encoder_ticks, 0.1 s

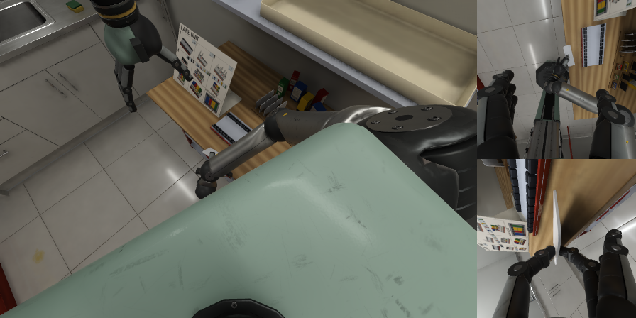R joints 43 15 -105 85 -36 -96 -12, 468 -109 43, 70 -41 -58, -45 38 -81, 0, tips 0 -10 145, 23 85 143, 0 7 145, -23 80 145. L joints 130 3 -110 92 -71 39 -91, 484 -39 503, 0 0 -100, 0 -100 0, 126, tips 0 76 145, 23 -74 147, 0 -74 147, -23 -74 147. Torso joints 917. Base. Head -31 66. Camera 106 -32 820, 35 -21 -91, -52 -86 0
2542,2224,849,3012,1640,952,1915,0,0,-10,145,23,85,143,0,7,145,-23,80,145,3531,2082,797,3100,1243,2497,1013,126,0,76,145,23,-74,147,0,-74,147,-23,-74,147,917,0,0,2048,1694,2798

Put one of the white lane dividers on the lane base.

2546,2253,872,3064,1635,951,1914,0,0,-4,143,23,89,140,0,-1,142,-23,79,145,3531,2082,797,3100,1243,2497,1013,126,0,76,145,23,-74,147,0,-74,147,-23,-74,147,917,0,0,2048,1694,2798
